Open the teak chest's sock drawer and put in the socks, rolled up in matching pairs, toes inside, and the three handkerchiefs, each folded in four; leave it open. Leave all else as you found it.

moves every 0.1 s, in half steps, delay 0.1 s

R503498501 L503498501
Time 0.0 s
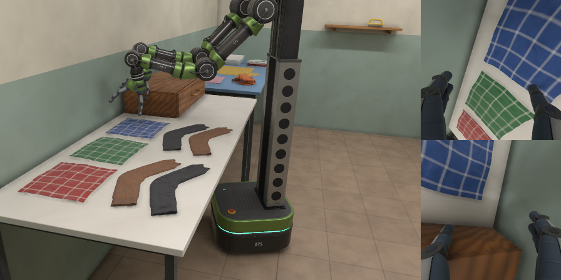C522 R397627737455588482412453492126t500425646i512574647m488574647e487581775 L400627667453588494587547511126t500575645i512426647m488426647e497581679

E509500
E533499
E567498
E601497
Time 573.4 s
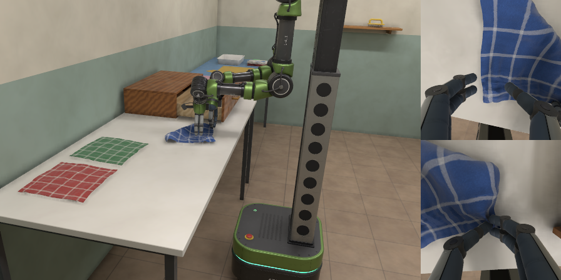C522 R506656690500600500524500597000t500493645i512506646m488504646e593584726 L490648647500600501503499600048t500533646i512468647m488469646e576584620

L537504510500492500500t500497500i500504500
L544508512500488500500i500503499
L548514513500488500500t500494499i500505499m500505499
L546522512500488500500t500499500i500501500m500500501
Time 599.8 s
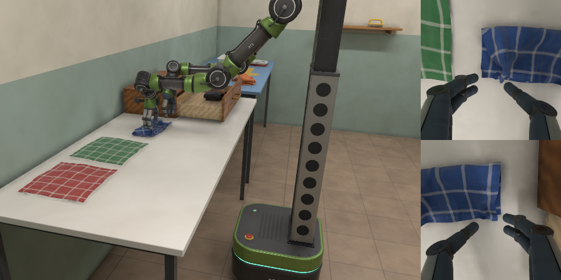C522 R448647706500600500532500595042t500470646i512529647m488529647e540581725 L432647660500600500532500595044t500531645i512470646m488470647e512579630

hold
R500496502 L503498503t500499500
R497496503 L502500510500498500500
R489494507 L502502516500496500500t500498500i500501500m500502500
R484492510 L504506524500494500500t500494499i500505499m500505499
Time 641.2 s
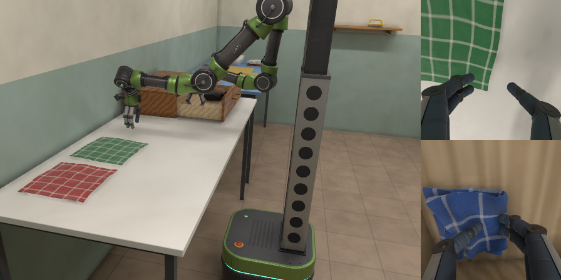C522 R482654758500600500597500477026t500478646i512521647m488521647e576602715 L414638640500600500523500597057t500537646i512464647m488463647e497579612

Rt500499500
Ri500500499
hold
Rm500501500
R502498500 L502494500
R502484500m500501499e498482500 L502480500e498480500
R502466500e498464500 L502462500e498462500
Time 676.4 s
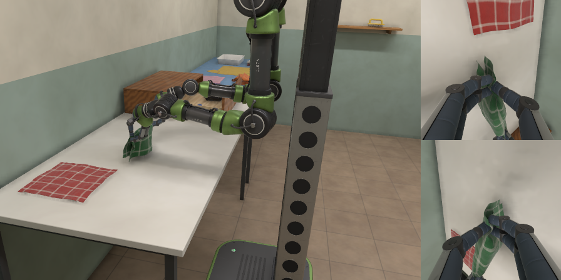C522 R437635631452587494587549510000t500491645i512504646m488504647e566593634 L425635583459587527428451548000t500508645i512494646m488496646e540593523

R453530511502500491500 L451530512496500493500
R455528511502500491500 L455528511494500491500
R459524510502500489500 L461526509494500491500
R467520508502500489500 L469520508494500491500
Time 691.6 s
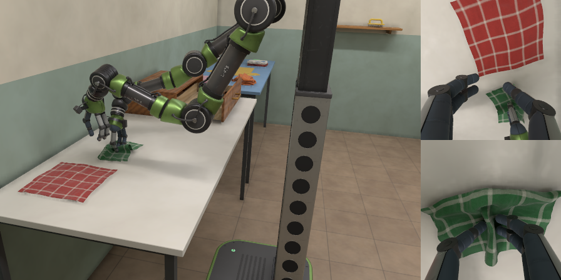C522 R402659613500600500523500597014t500485646i512516647m488515647e485567632 L396623560500600501419500558042t500530646i512471647m488471647e492593534

Rt500506500i500494500m500495500
Rt500506500i500494500m500495500
Rt500506500i500494500m500494500
Rt500506499i500493499m500494499
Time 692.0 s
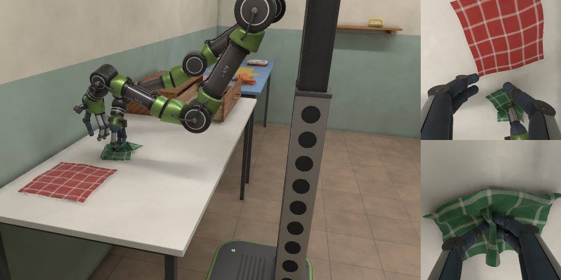C522 R402659613500600500523500597004t500490646i512512648m488510647e485567632 L396623560500600501419500558042t500530646i512471647m488471647e492593534

Rt500501499i500497499m500493499
Rm500493499
Rm500493499
R508502500t500502499i500497499m500498499
Rt500507498i500494498m500496498
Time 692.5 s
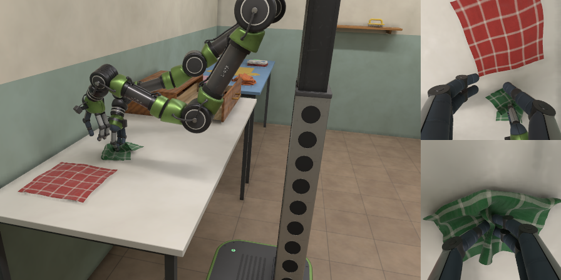C522 R402659613500600501523500597001t500490646i512511648m488505647e485567632 L396623560500600500419500558042t500530646i512471647m488471647e492593535

Rt500511495i500491496m500493496
Rt500513494i500489495m500491495
Ri500490496m500491496
hold
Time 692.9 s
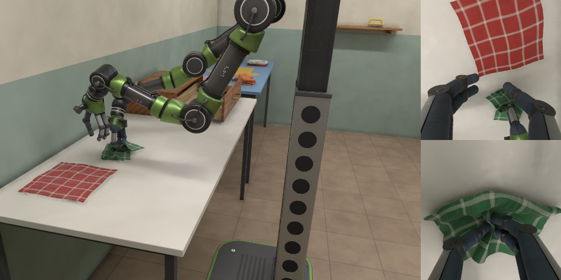C522 R402659613500600500523500597000t500492645i512507646m488505647e485567632 L396623560500600501419500558042t500530646i512471647m488471647e492593534

R506502501
hold
hold
hold
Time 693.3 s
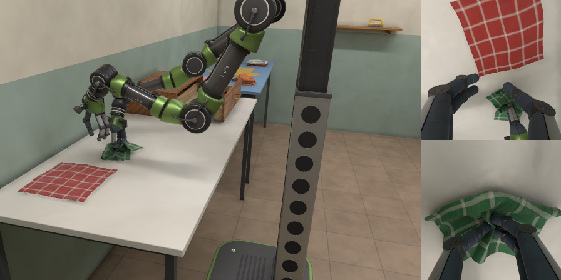C522 R402659613500600500523500597000t500492645i512507646m488505647e485567632 L396623560500600501419500558042t500530646i512471647m488471647e492593534

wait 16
R506496501
R507486502
R507472502
R507460502
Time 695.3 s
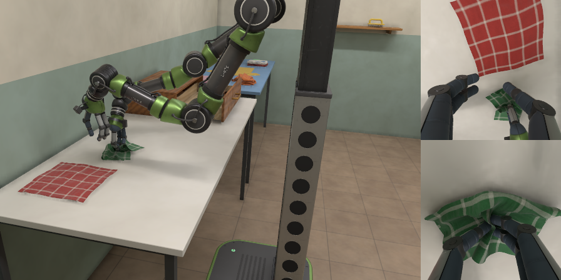C522 R402659613500600500523499597000t500492645i512507646m488505647e486568632 L396623560500600501419500558042t500530646i512471647m488471647e492593534

R508450500
R509444502
R511440502
R511440502
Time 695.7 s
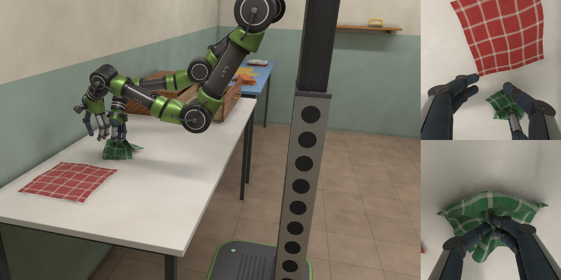C522 R403651613500600501523500597000t500493645i512507646m488505647e491574632 L396623560500600501419500558042t500530646i512471647m488471647e492594534

R513440503
R514442505
R518442506
R520444507
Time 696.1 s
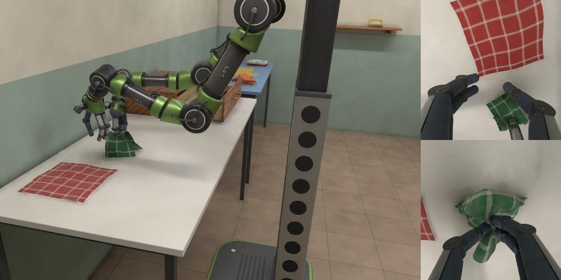C522 R404642614500600500523500597000t500493645i512507646m488505647e495578632 L396623560500600501419500558042t500530646i512471647m488471647e492593534

R525444508
R527448510
R531450511
R532452513
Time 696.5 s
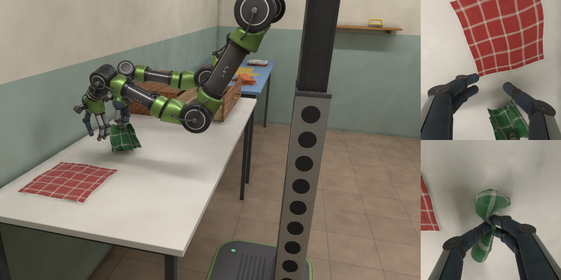C522 R408632615500600501523500597000t500493645i512507646m488505647e499581633 L396623560500600501419500558042t500530646i512471647m488471647e492593534

R534456512
R530460513
R527468510
R521474509
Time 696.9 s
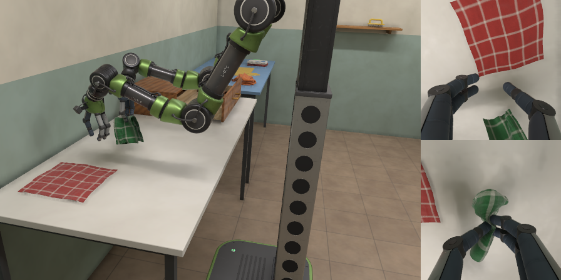C522 R413625617500600500523500597000t500493645i512507646m488505647e503584634 L396623560500600501419500558042t500530646i512471647m488471647e492593534

hold
hold
R504498501
hold
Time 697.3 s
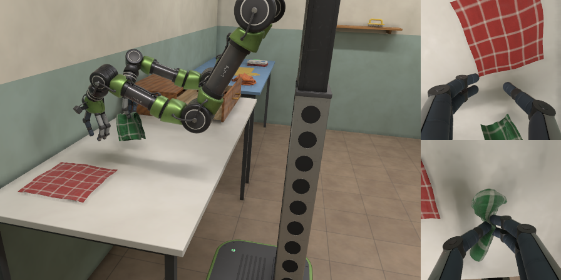C522 R415622618500600500523500597000t500493645i512507646m488505647e504585634 L396623560500600500419500558042t500530646i512471647m488471647e492593534

hold
hold
hold
R500500500
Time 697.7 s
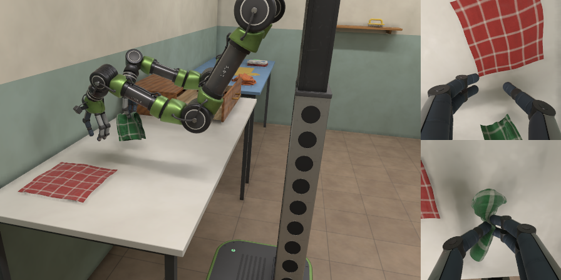C522 R415622618500600500523500597000t500493645i512507646m488505647e504585634 L396623560500600500419500558042t500530646i512471647m488471647e492593534

hold
hold
hold
hold
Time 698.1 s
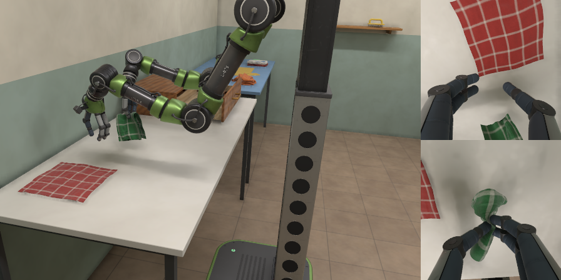C522 R415622618500600500523500597000t500493645i512507646m488505647e504585634 L396623560500600500419500558042t500530646i512471647m488471647e492593534

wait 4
R512496489
R523496476
R539494456
R551494440
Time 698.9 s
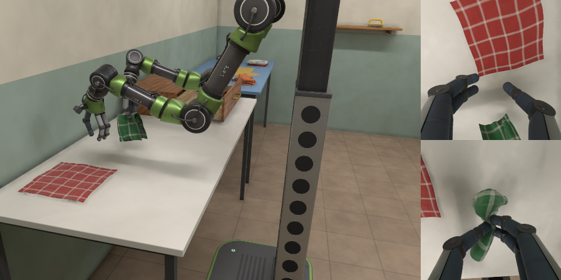C522 R417622616500600500524500597000t500493645i512507646m488505647e505586634 L396623560500600500419500558042t500530646i512471647m488471647e492593534

R564492427
R571492419
R576492414498500499500
R576492414
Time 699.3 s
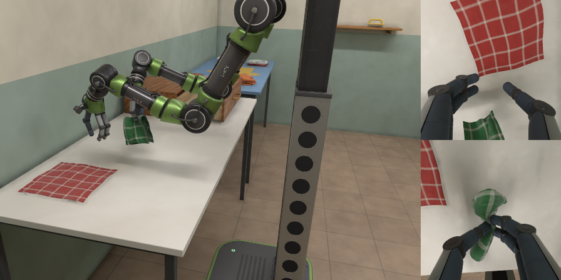C522 R427621604500600501523499597000t500493645i512507646m488505647e512591630 L396623560500600500419500558042t500530646i512471647m488471647e492593534

R571494419
R564494427
R553494440
R542494453
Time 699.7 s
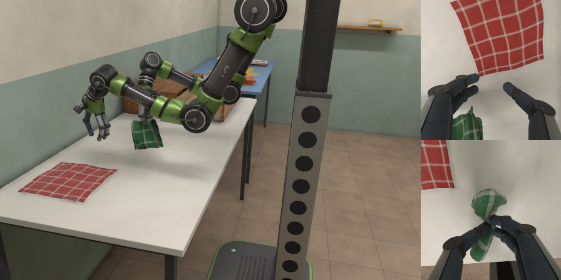C522 R438620590500600500523500597000t500493645i512507646m488505647e520594626 L396623560500600501419500558042t500530646i512471647m488471647e492593534

R526496471
hold
hold
hold
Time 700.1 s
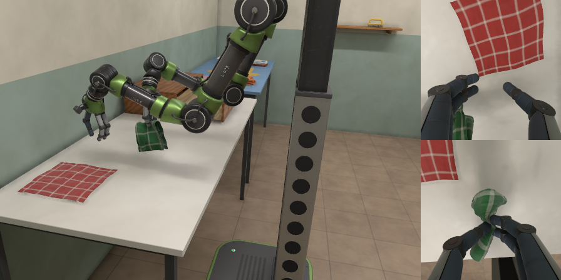C522 R442620585500600500523500597000t500493645i512507646m488505647e524596624 L396623560500600501419500558042t500530646i512471647m488471647e492593535

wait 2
B500499500
B499495500
B498489500
B497481500
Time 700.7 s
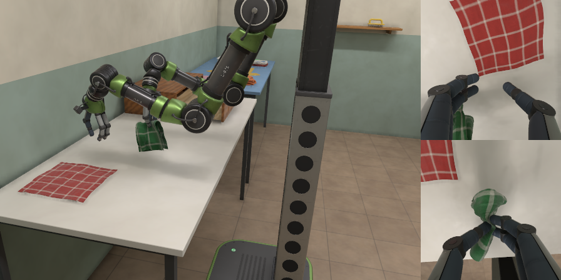C522 R443620586501600500523500597000t500493645i512507646m488505647e524596625 L396623561500600501419500558042t500530646i512471647m488471647e492593535

B495472500
B494464500
B493457500
B492450500
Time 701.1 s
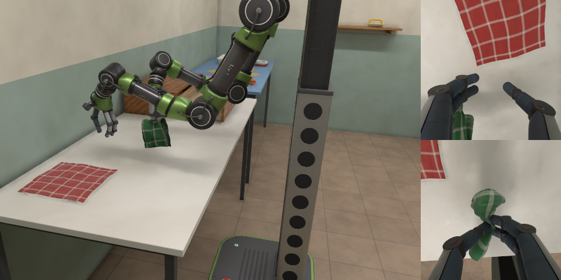C522 R448620598501600500523500597000t500493645i512507646m488505647e528596635 L402623573500600501419500558042t500530646i512471647m488471647e497593545

B490445500
B490440500
B489436500
B488432500
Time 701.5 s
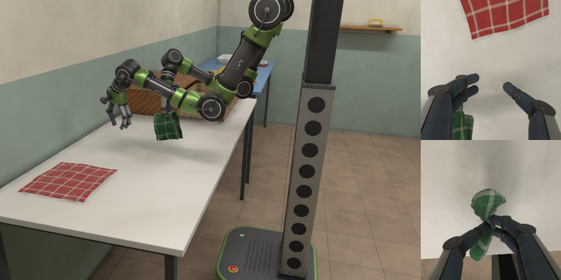C522 R457620620501600500523500597000t500493645i512507646m488505647e537596656 L411623595500600501419500558042t500530646i512471647m488471647e506593566

B488430500
B488428500
B488427500
B488427500
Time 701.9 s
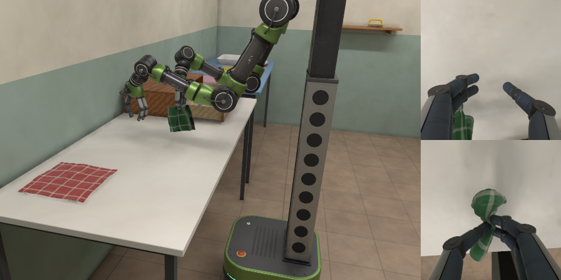C522 R469620648500600500523500597000t500493645i512507646m488505647e549596683 L423623623500600501419500558042t500530646i512471647m488471647e517593593

R502498501 B488429500
B488432500
B489435500
B490439500
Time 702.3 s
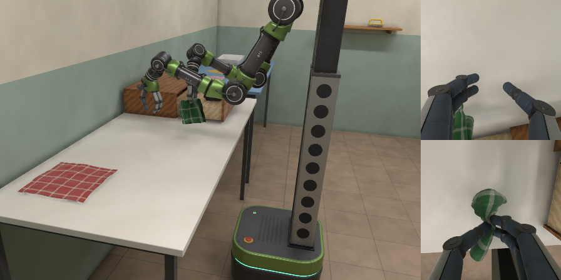C522 R481620676500600499523500597000t500493645i512507646m488505647e561596711 L435623651500600500419500558042t500530646i512471647m488471647e529593621

B490444500
B491450500
B493457500
B494464500
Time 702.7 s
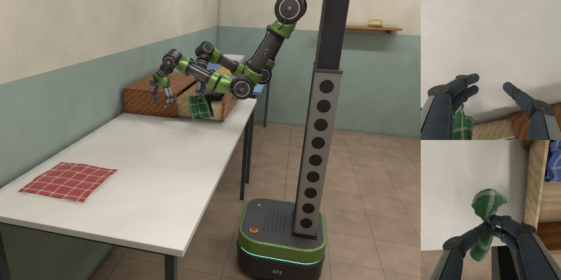C522 R491620697500600499523501597000t500493645i512507646m488505647e571596733 L444623672500600500419500558042t500530646i512471647m488471647e539593644

B495471500
B496478500
B498487500
hold
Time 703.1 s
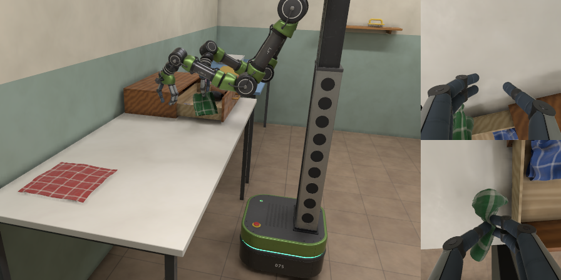C522 R495620708500600499523501597000t500493645i512507646m488505647e576596745 L449623683500600500419500558042t500530646i512471647m488471647e544593656

hold
hold
hold
hold
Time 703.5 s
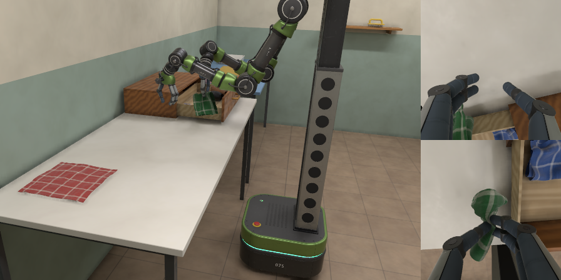C522 R495620707501600500523500597000t500493645i512507646m488505647e576596746 L449623682500600501419500558042t500530646i512471647m488471647e545593657

hold
hold
hold
hold
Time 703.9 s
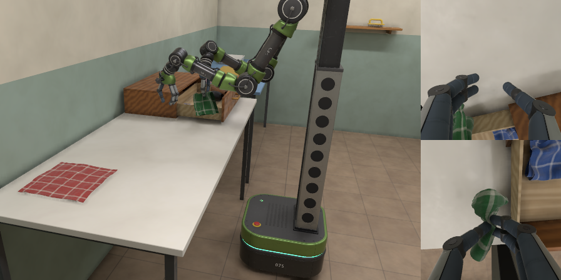C522 R495620708500600500523500597000t500493645i512507646m488505647e576596746 L449623683500600500419500558042t500530646i512471647m488471647e545593657

hold
hold
hold
hold
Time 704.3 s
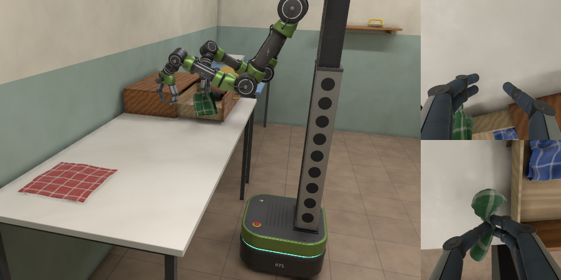C522 R495620708501600500523500597000t500493645i512507646m488505647e576596746 L449623683500600501419500558042t500530646i512471647m488471647e545593657

hold
R500498508
R500498518
R497500532
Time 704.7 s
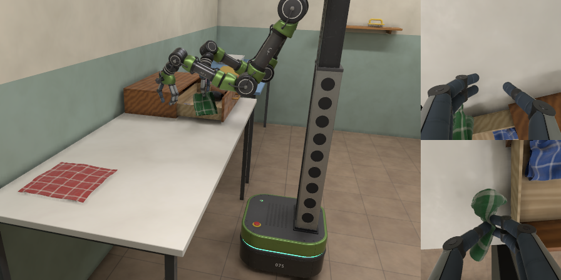C522 R495620708500600500523500597000t500493645i512507646m488505647e576596746 L449623683500600501419500558042t500530646i512471647m488471647e545593657

R498500542
R498502552
R502502559
R509504562
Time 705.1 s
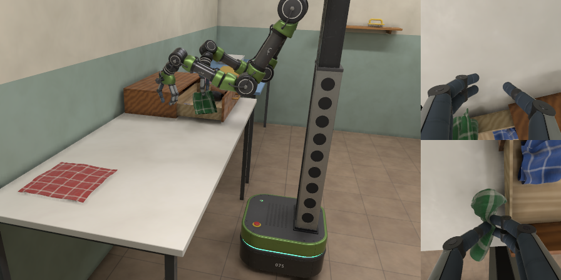C522 R494620715500600500523500597000t500493645i512507646m488505647e577596748 L449623683500600501419500558042t500530646i512471647m488471647e545593657

R513504563500500502500
R517506562
R517508562
R517512560
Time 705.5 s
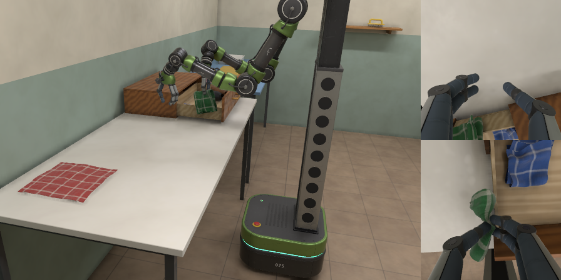C522 R496621725500600500523501597000t500493645i512507646m488505647e579597752 L449623683500600501419500558042t500530646i512471647m488471647e545593657

R517514560
R516518558
R516524556
R517530553
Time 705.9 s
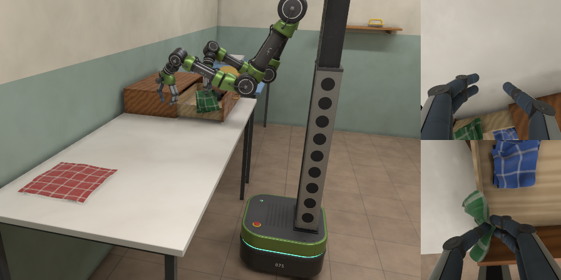C522 R498623735500600500524501597000t500493645i512507646m488505647e583599755 L449623683500600501419500558042t500530646i512471647m488471647e545593657

R517532552
R518534549
R518536549
R518538547
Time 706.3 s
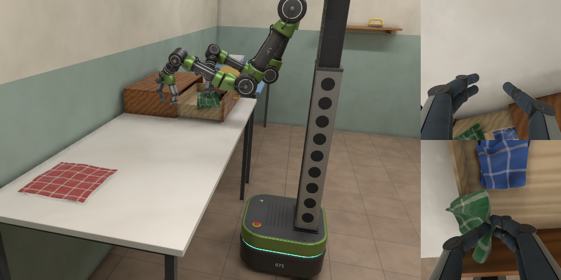C522 R501629744500600499523501597000t500493645i512507646m488505647e587600757 L449623683500600501419500558042t500530646i512471647m488471647e545593657

R515540546
R517540545
R516538548
R518536549
